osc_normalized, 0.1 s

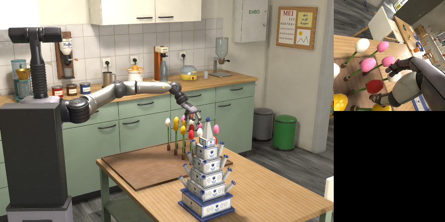R 265 -703 206, 1 1 -100, -51 -86 -1, 50, tips 12 8 105, 20 70 105, 5 71 105, -8 34 55. Base. Camera -1630 -550 833, 96 -1 -28, -1 -100 -1

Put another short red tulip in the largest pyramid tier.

[0.003, 0.001, -0.047, 0.000, 0.000, 0.000, -0.01, 0.000, 0.016, 0.000, 0.000, -0.016, 0.000, 0.000, -0.016, 0.000, 0.000, 0.000, 0.000, 0.000, 0.000, 0.000]
